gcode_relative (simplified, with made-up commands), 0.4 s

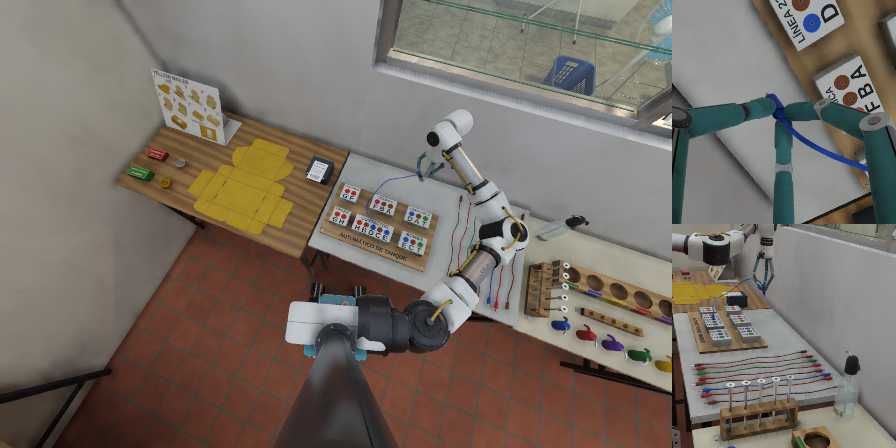R 621 -330 240, -3 3 -100, -19 98 3, 6, tips 0 -15 201, 5 4 200, -6 3 200. Base. Camera 44 -3 1108, 36 3 -93, 8 -100 0

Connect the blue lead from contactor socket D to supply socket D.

G91 G1 X-61.2 Y-7.8 Z-45.7 A14.9 B3.4 C0.6 S0.0
